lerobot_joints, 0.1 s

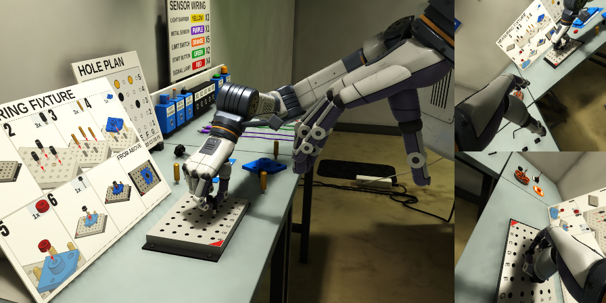R joints 54 26 -61 102 51 -67 16, 547 6 40, 2 4 -100, 66 75 4, 3, tips 18 33 106, 18 57 109, 6 45 63, -10 42 56, -22 41 51. L joints 45 101 -26 128 106 -63 4, 398 339 252, 0 0 -100, -87 50 0, 96, tips 15 12 123, 21 -106 124, 4 -106 125, -13 -107 122, -28 -104 102. Torso joints 680. Base. Camera 574 743 415, -7 -94 -33, -100 8 -1
{"right_j1.pos": 54.0, "right_j2.pos": 26.3, "right_j3.pos": -61.1, "right_j4.pos": 101.8, "right_j5.pos": 50.5, "right_j6.pos": -67.0, "right_j7.pos": 15.6, "right_grip.pos": 3, "right_thumb_x.pos": 18.0, "right_thumb_y.pos": 33.5, "right_thumb_z.pos": 106.2, "right_index_x.pos": 18.3, "right_index_y.pos": 57.4, "right_index_z.pos": 108.6, "right_middle_x.pos": 6.4, "right_middle_y.pos": 45.1, "right_middle_z.pos": 63.2, "right_ring_x.pos": -10.4, "right_ring_y.pos": 42.0, "right_ring_z.pos": 56.3, "right_little_x.pos": -21.8, "right_little_y.pos": 41.5, "right_little_z.pos": 51.2, "left_j1.pos": 45.2, "left_j2.pos": 101.4, "left_j3.pos": -26.0, "left_j4.pos": 128.4, "left_j5.pos": 106.5, "left_j6.pos": -63.0, "left_j7.pos": 3.9, "left_grip.pos": 100, "left_thumb_x.pos": 15.0, "left_thumb_y.pos": 12.0, "left_thumb_z.pos": 123.1, "left_index_x.pos": 21.1, "left_index_y.pos": -105.7, "left_index_z.pos": 124.2, "left_middle_x.pos": 4.0, "left_middle_y.pos": -106.2, "left_middle_z.pos": 125.3, "left_ring_x.pos": -12.5, "left_ring_y.pos": -106.9, "left_ring_z.pos": 121.5, "left_little_x.pos": -28.1, "left_little_y.pos": -104.4, "left_little_z.pos": 102.2, "t1.pos": 679.8, "forward.pos": 0.0, "left.pos": 0.0, "turn_left.pos": 0.0}

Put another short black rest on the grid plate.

{"right_j1.pos": 53.7, "right_j2.pos": 26.3, "right_j3.pos": -61.2, "right_j4.pos": 101.6, "right_j5.pos": 50.0, "right_j6.pos": -66.5, "right_j7.pos": 15.8, "right_grip.pos": 0, "right_thumb_x.pos": 18.1, "right_thumb_y.pos": 36.8, "right_thumb_z.pos": 104.2, "right_index_x.pos": 19.1, "right_index_y.pos": 51.6, "right_index_z.pos": 105.8, "right_middle_x.pos": 6.4, "right_middle_y.pos": 44.8, "right_middle_z.pos": 63.6, "right_ring_x.pos": -10.6, "right_ring_y.pos": 42.2, "right_ring_z.pos": 56.3, "right_little_x.pos": -21.4, "right_little_y.pos": 41.5, "right_little_z.pos": 51.0, "left_j1.pos": 45.2, "left_j2.pos": 101.5, "left_j3.pos": -26.1, "left_j4.pos": 128.3, "left_j5.pos": 106.6, "left_j6.pos": -62.9, "left_j7.pos": 3.7, "left_grip.pos": 100, "left_thumb_x.pos": 15.0, "left_thumb_y.pos": 12.0, "left_thumb_z.pos": 123.1, "left_index_x.pos": 21.1, "left_index_y.pos": -105.6, "left_index_z.pos": 124.2, "left_middle_x.pos": 4.0, "left_middle_y.pos": -106.2, "left_middle_z.pos": 125.3, "left_ring_x.pos": -12.6, "left_ring_y.pos": -106.9, "left_ring_z.pos": 121.5, "left_little_x.pos": -28.2, "left_little_y.pos": -104.4, "left_little_z.pos": 102.2, "t1.pos": 679.8, "forward.pos": 0.0, "left.pos": 0.1, "turn_left.pos": 0.0}
